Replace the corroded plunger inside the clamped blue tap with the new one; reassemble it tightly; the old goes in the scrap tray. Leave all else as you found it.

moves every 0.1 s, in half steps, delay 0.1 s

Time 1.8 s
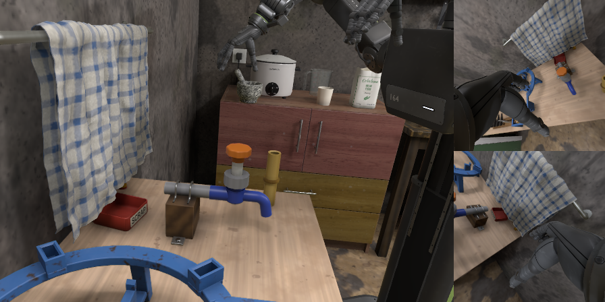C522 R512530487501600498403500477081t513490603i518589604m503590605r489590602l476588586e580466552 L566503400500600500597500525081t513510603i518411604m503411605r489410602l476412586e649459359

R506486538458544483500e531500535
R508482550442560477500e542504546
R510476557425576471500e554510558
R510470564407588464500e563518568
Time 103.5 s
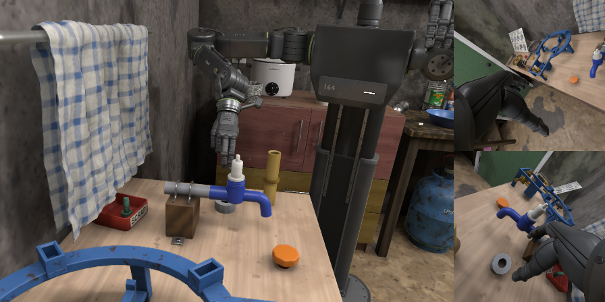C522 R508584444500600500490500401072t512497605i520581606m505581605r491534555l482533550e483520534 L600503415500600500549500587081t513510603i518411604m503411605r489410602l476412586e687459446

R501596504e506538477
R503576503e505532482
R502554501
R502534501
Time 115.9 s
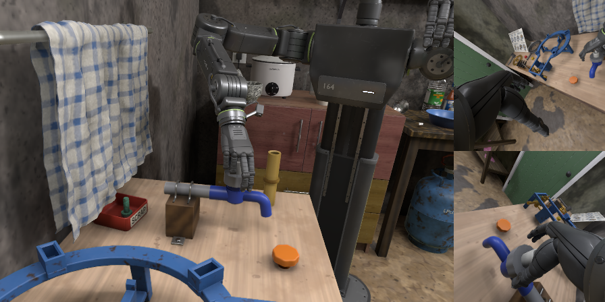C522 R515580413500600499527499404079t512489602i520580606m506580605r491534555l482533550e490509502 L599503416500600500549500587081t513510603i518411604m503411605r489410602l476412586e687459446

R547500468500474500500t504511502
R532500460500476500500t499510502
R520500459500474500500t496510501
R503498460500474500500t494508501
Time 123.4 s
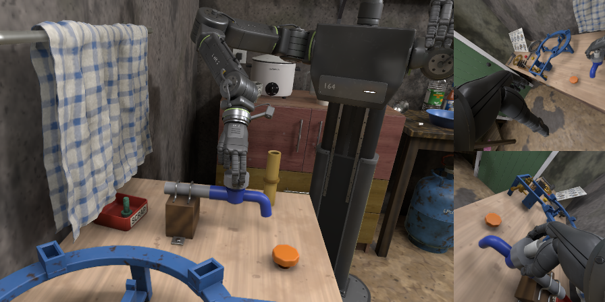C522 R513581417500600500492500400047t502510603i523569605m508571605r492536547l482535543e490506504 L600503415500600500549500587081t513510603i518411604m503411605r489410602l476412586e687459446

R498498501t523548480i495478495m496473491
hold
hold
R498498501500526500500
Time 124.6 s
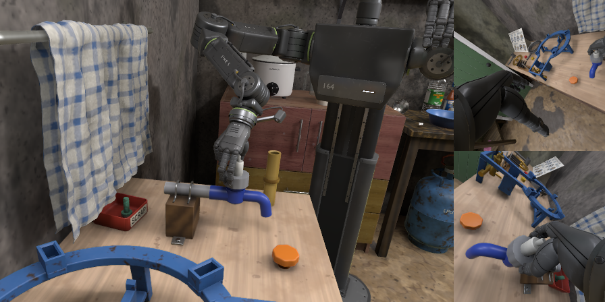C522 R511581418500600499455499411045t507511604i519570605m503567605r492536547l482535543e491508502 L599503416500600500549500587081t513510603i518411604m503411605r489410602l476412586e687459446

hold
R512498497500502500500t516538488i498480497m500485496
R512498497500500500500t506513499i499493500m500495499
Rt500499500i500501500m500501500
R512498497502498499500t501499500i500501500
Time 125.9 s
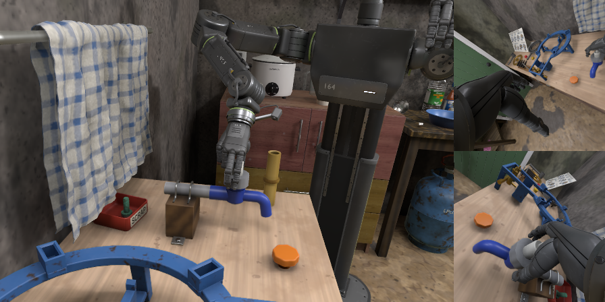C522 R512581417500600500477500403073t513497604i519583605m505583605r492535551l482533546e490507503 L600503415500600500549500587081t513510603i518411604m503411605r489410602l476412586e687459446

R501498502t500503501i500496500m500495500r500499503l500500502
Rt500502500i500496500l500500501
Rm500499500r500500501l500500501
hold
Rt500502500i500498500m500497500
Rt500505500i500496500m500495500
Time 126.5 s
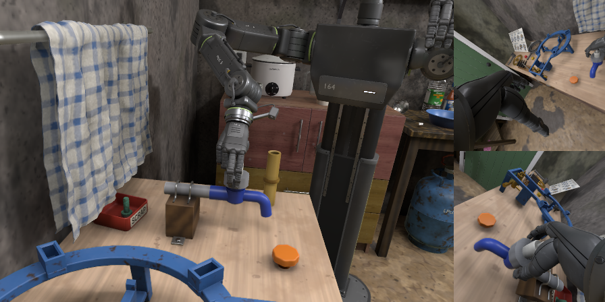C522 R512580417499600499482499402064t513501604i520578605m505577605r492534555l482533550e490507504 L600503415500600500549500587081t513510603i518411604m503411605r489410602l476412586e687459446

R501500504502502499500t500505500i500496500m500495500
Rt500505500i500496500m500495500
Rt500505500i500496500m500495500
R501498502500504500500t500501500i500496500m500495500
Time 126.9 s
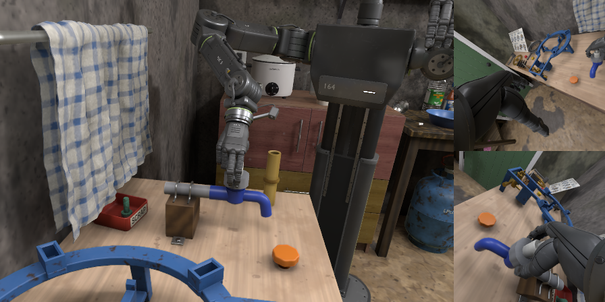C522 R512581417500600500481500402054t513506604i520572605m505571605r492534555l482533550e490507504 L600503415500600500549500587081t513510603i518411604m503411605r489410602l476412586e687459446

R502498501500508500500t500499500i500495500m500501500
R502498501500528500500t500510500i500497500m500496500
R502500501500552500500t502529495i499489499m500487497r500500498l500500499e511502478
R501500504500570500500t505545487i498480497m499479494l501500498
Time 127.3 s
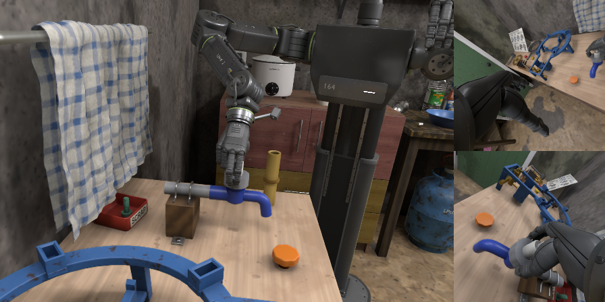C522 R512581417500600500473500404051t511507604i520571605m505571605r492534555l482533550e490507504 L600503415500600500549500587081t513510603i518411604m503411605r489410602l476412586e687459446

R501498502498580501500t508547484i498477496m499476493r500500497
R498498501498584501500t512547482i497475494m499473491l501501498
R499498502498582501500t517547482r500500498l501500498e531504448
R497498503500562500500t523547482i494478495r500500498l500500498
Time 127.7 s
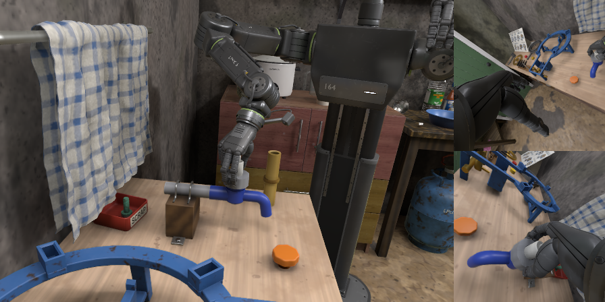C522 R513581416500600500437500422046t497511602i524567605m509571605r492534552l483533547e492508498 L600504415500600500549500587081t513510603i518411604m503411605r489410602l476412586e687459446

Rt528546482m495472491r500500498l500500498
Rt530546482i493478495r500500498l500500498
hold
R502498501i495475494m496474491r500501498l500501498
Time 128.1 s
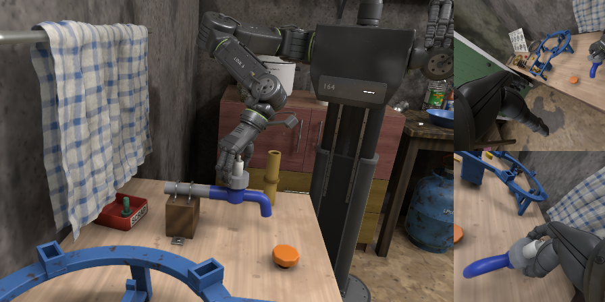C522 R512581417500600499423500436045t499511603i523568605m508569605r492534550l482533545e495508494 L600503415500600500549500587081t513510603i518411604m503411605r489410602l476412586e687459446

hold
Rt521539489i496481496m497479494
Rt508513500i498494500m499493499r500499501l500499501
Rt500499500i500501500m501500500l500499501
Rt501499500i500501500m501501500
Rt502498500i500502500m501501500
Rt502498500i500502500m500502500
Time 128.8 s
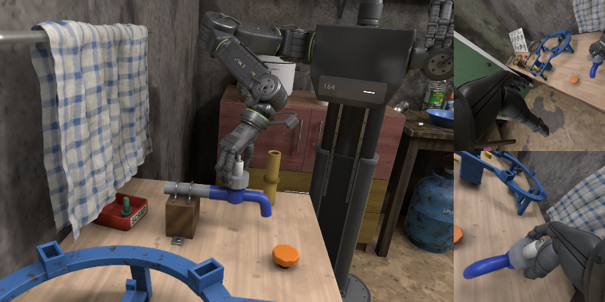C522 R512581417500600500422500437050t498509603i523570605m508571605r492533549l482533544e495508494 L600503415500600500549500587081t513510603i518411604m503411605r489410602l476412586e687459446

R501496502t504495500i499505500m500505500r500500501l500500501
R501482502t509490501i498510500m498511500r500500503l500500503
R501462502t510488501i498514500m498515500
R501440502t509492501i498509500m498509500e500464508
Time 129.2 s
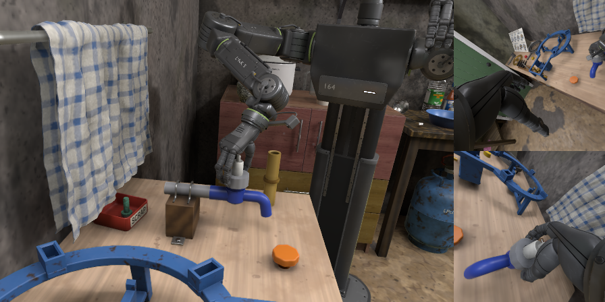C522 R512580417500600500422500437060t502503603i522576606m508577605r492533551l482533545e495508493 L600503415500600500549500587081t513510603i518411604m503411605r489410602l476412586e687459446

R504426501t505498501i498502500m499502500r500500502l500500501e507446504
R518424489500496500500t503501501i499497500m499497500r499501503l500500503e517442493
R534434472500488500500i500497500m499496500
R556466449500480500500t501501500m499496499r500500502
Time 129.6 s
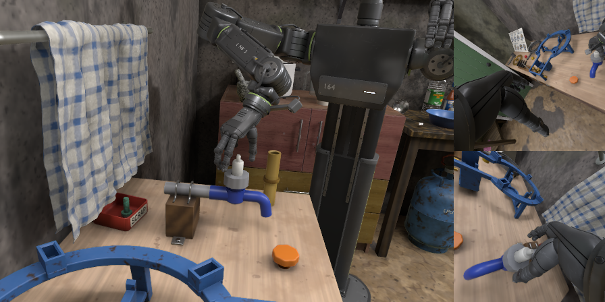C522 R514569416500600500423500437074t511497604i520582606m506584606r492534554l482533549e497499494 L600503415500600500549500587081t513510603i518411604m503411605r489410602l476412586e687459446

R572504432500474500500m500498500r500500501
R577548426500472500500t501500500m500499500
R574578431500474500500
R566600440498476501500
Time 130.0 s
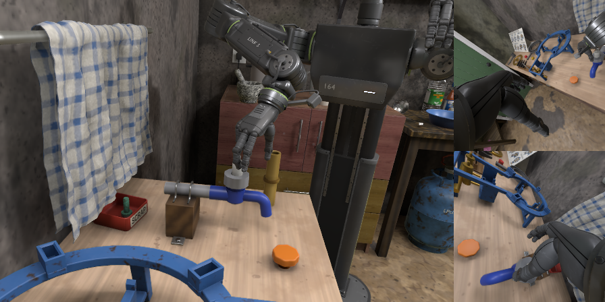C522 R524570405500600501432501427071t512497604i520581606m505581605r492534556l482533550e504503484 L600503415500600500549500587081t513510603i518411604m503411605r489410602l476412586e687459446

R562610445498478501500
R556614449498478501500
R553612452498480501500
R547600460498482501500
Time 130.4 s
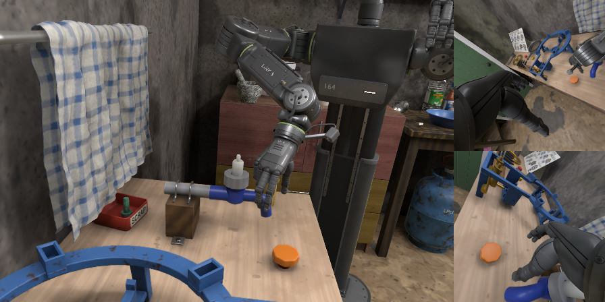C522 R533587396500600501441501419072t513497605i520581606m505581605r492534556l482533550e512515475 L600503415500600500549500587081t513510603i518411604m503411605r489410602l476412586e687459446

R537584469498486501500e550560469
R524562481
R514544490498494499500
R506530498
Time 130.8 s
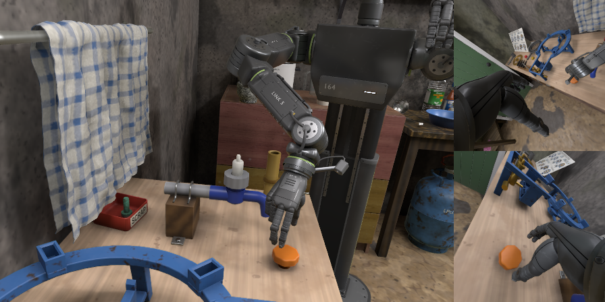C522 R539599391500600501447500415072t513497605i520581606m505581605r492534556l482533550e518522471 L600504415500600500549500587081t513510603i518411604m503411605r489410602l476412586e687459446

R502520501
hold
hold
hold
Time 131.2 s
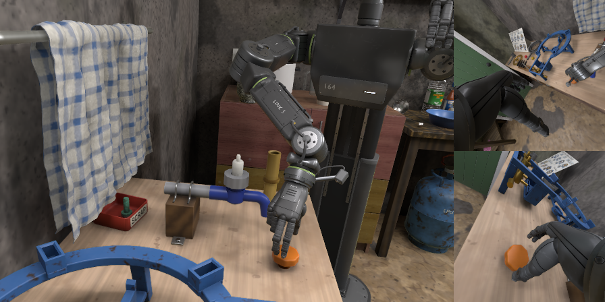C522 R540603390500600500448500414072t513497605i520581606m505581605r492534556l482533550e519525471 L600503415500600500549500587081t513510603i518411604m503411605r489410602l476412586e687459446

hold
R501514502
R501530502
R501538502
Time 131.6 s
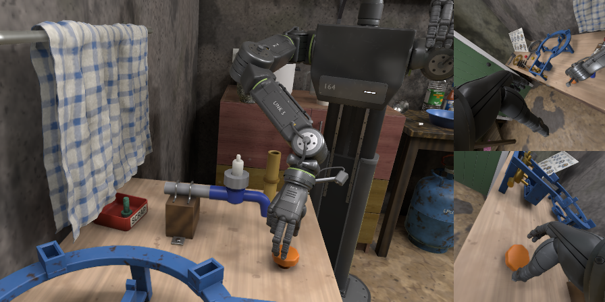C522 R540604390500600500448500414072t513497605i520581606m505581605r492534556l482533550e520525470 L600503415500600500549500587081t513510603i518411604m503411605r489410602l476412586e687459446

R499534502
R499526502
R499518504
hold
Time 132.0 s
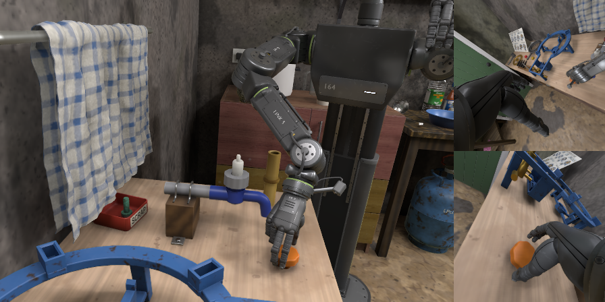C522 R540610390500600500448500414072t513497605i520581606m505581605r492534556l482533550e521530470 L600503415500600500549500587081t513510603i518411604m503411605r489410602l476412586e687459446

hold
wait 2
Rt500502500i500499500m500497500
Rt500505500i500497500m500495500
R499498504i500497500m500495500
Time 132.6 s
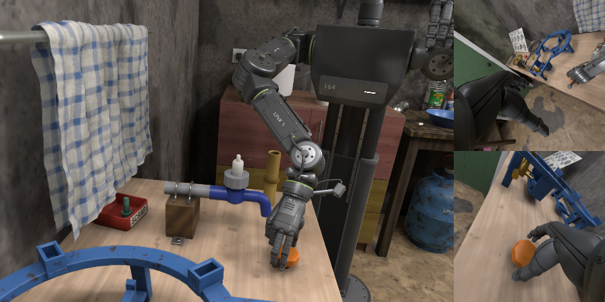C522 R540611390500600500448500414069t513498605i520581606m505580605r492534556l482533550e522530470 L600503415500600500549500587081t513510603i518411604m503411605r489410602l476412586e687459446

Rt500504500i500497500m500495500
Rt500504500i500497500m500495500
Rt500504500i500497500m500495500
Rt500504500i500497500m500495500
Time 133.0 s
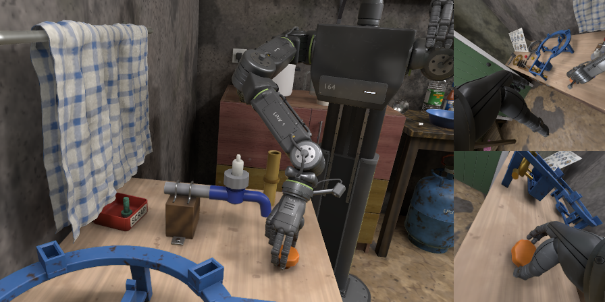C522 R540611390500600500448500414058t513504605i520576606m505573605r492534556l482533550e521530470 L600503415500600500549500587081t513510603i518411604m503411605r489410602l476412586e687459446

Rt500504500i500497500m500495500
Rt500504500i500497500m500495500
R501496502t500499500i500497500m501500500
R501480504i500497500m500501500
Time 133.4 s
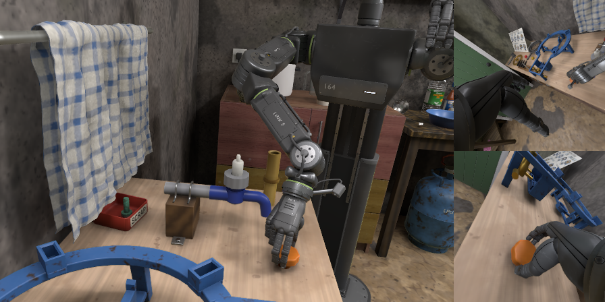C522 R540611390500600500448500414052t513506605i520573606m505569605r492534556l482533550e521530470 L600503415500600500549500587081t513510603i518411604m503411605r489410602l476412586e687459446

R501460504i500497500
R497438505i500496500
R493420506500498500500i500496500
R482402518500492500500i500496500
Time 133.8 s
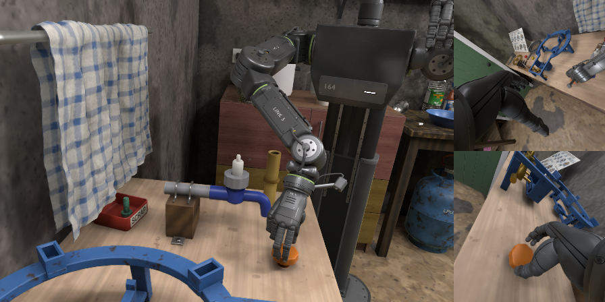C522 R540606390500600500448500414052t513505605i520569606m505570605r492534556l482533550e520527471 L600503415500600500549500587081t513510603i518411604m503411605r489410602l476412586e687459446

R471390531500486500500i500495500
R458382543500480500500i500494500e429418551 Le497500497
R450380551500476500500i500494500e426416562
R447378554502474499500i500493500e430418569
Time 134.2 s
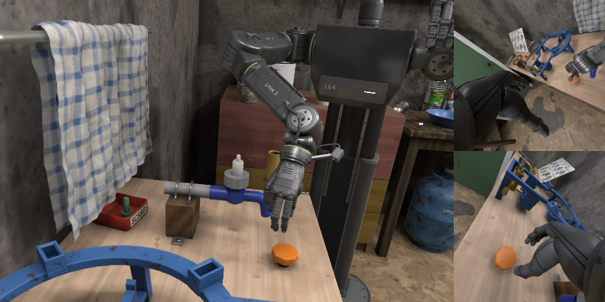C522 R536590393500600499453499412049t513505605i520563606m505570605r492534556l482533550e511517476 L600504415500600500549500587081t513510603i518411604m503411605r489410602l476412586e687459446

R445378557502474499500i500493500e433424579
R445378557502472499500i500493500e438432584
R443382557500472500500i500493500e444438588
R437394563500468500500i500493500
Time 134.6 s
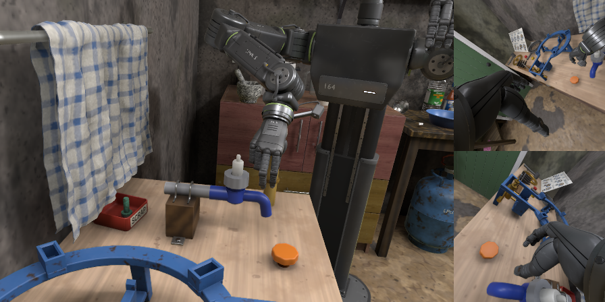C522 R527569403500600500468500405044t513505605i520554606m505570605r492534556l482533550e498502491 L600503415500600500549500587081t513510603i518411604m503411605r489410602l476412586e687459446

R433412566500468500500i500493500
R437442563502468499500i500493499
R443472557502472499500t500501500i500494499
R459496540500480500500t500511500i499495498m500495499r500500499l501500499
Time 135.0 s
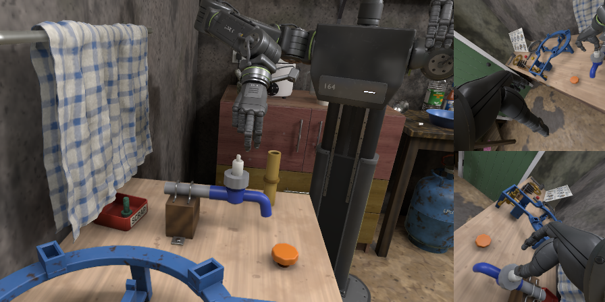C522 R518556412500600499483499402041t513505605i520546606m505570605r492534556l482533550e492498503 L600503415500600500549500587081t513510603i518411604m503411605r489410602l476412586e687459446

R474512526500488500500t500503500i499498500m500498500r500499500l501500500
R489516513t500505500i500499500m500495500r500499500
R496514507t500506500m500495501r500500501
Ri500499500m500495500r500501500
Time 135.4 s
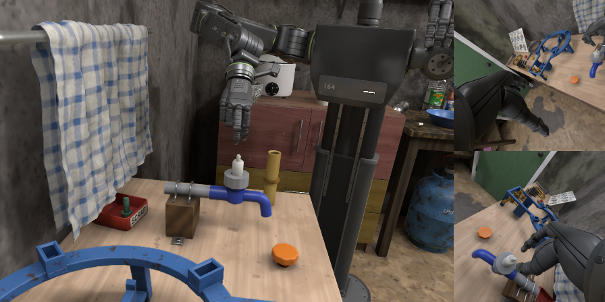C522 R512557417500600500492500400030t513511605i520542605m505566605r492533556l482533550e488500510 L600503415500600500549500587081t513510603i518411604m503411605r489410602l476412586e687459446

Rt500507500m500495500
Rt500507500m500494500
Rt500507500m500495500
Rt500507500m500494500
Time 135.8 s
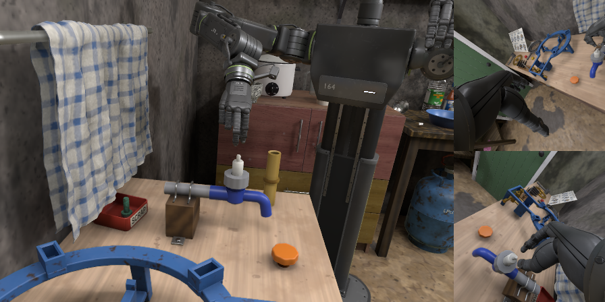C522 R512558417500600500492500400018t513520605i520542605m505559606r492534556l482533550e488500510 L600503415500600500549500587081t513510603i518411604m503411605r489410602l476412586e687459446

Rt500506500m500494500
Rt500506500m500494500
Rt500506500m500494500
Rt500506500m500494500
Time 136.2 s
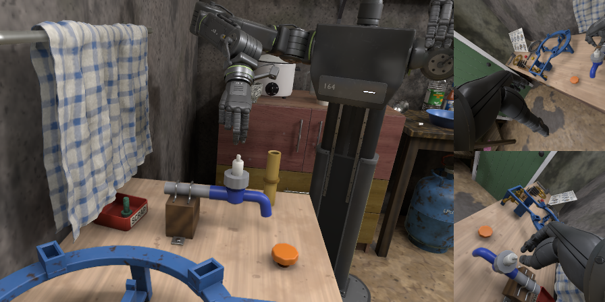C522 R512558417500600500492500400008t513527605i520542605m505553606r492534556l482533550e488500510 L600503415500600500549500587081t513510603i518411604m503411605r489410602l476412586e687459446

Rt499498499i500509500m500501499
Rt499490500i501516501m500509500
R504502499t500484500i500518501m500515500
R514512490500504500500t500482500i500520500m500517500
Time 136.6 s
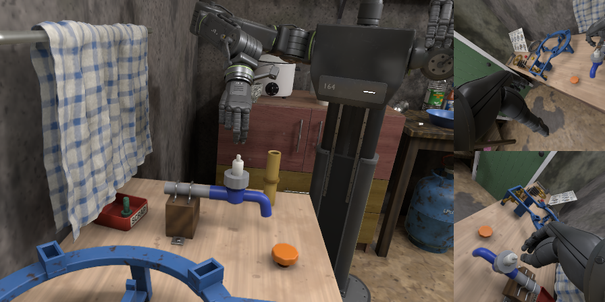C522 R512558417500600500492500400010t513527605i520549605m505552605r492534556l482533550e488500510 L600503415500600500549500587081t513510603i518411604m503411605r489410602l476412586e687459446

R527526478500512500500t500482500i500519500m500517500
R545544460500522500500t500482500i500520499m500518500e529506434
R562562445500530500500t500487500m500513500
R575576433500536500500
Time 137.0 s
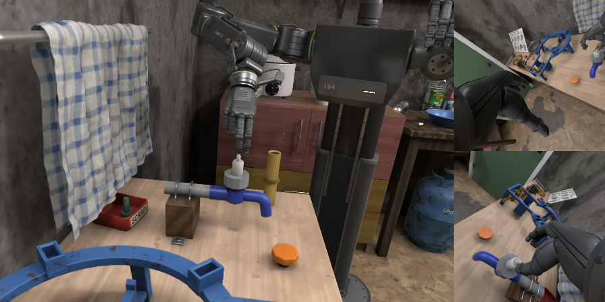C522 R515561414500600500487500401056t512505605i520574606m505574606r492534556l482533550e490501505 L600503415500600500549500587081t513510603i518411604m503411605r489410602l476412586e687459446

R582586429498538501500
R580596430498538501500i500501500
R575606435498536501500e583566396
R567616444498532501500
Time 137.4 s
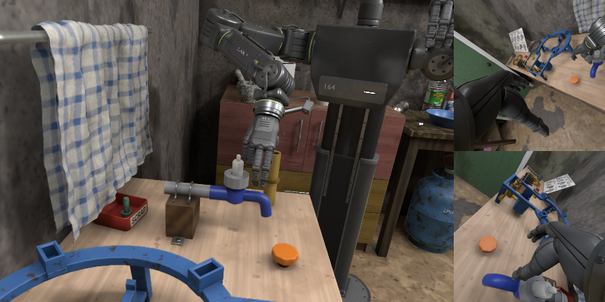C522 R527574403500600501467501405070t512498605i520581605m505581605r492534556l482533550e499507488 L600503415500600500549500587081t513510603i518411604m503411605r489410602l476412586e687459446

R559618452498528501500
R547610462498522501500
R536594471498518501500
R522570483
